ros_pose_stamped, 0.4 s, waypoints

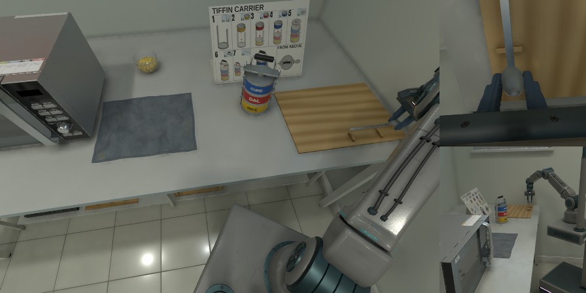R 683 -205 67, 0 0 -100, 83 56 0, 27. Base. Camera -14 179 649, 48 23 -85, 43 -90 0
pose: {position: {x: 0.6828, y: -0.2047, z: 0.0667}, orientation: {x: 0.467, y: 0.884, z: 0.001, w: 0.002}}
gripper: {position: 0.0271}
base: {forward: 0.0000, left: 0.0000, turn_left: 0.000}

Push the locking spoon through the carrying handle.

pose: {position: {x: 0.6575, y: -0.0676, z: 0.1497}, orientation: {x: 0.582, y: 0.813, z: 0.001, w: 0.002}}
gripper: {position: 0.0000}
